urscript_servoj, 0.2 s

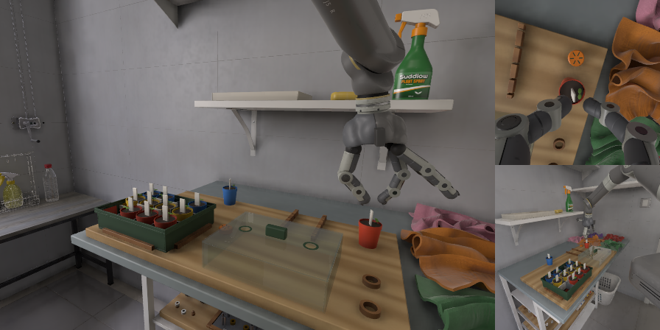R joints 3 49 17 72 -33 59 41, 785 76 138, 20 0 -98, 75 -64 15, 13, tips 0 -19 176, 30 125 157, 0 17 178, -30 124 157. Torso joints 752. Base. Camera 326 -269 294, 42 89 -19, 91 -42 3
servoj([0.0610, 0.8488, 0.2906, 1.2571, -0.5808, 1.0216, 0.7075])
rq_move(233)
set_thumb([0.000, -0.019, 0.176])
set_index([0.030, 0.125, 0.157])
set_middle([0.000, 0.017, 0.178])
set_ring([-0.030, 0.124, 0.157])
set_torso([0.752])
set_base([0.000, 0.000, 0.0000])

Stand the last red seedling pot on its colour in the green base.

servoj([0.0571, 0.8510, 0.2857, 1.2608, -0.5785, 1.0011, 0.7288])
set_thumb([0.000, -0.020, 0.176])
set_index([0.030, 0.124, 0.157])
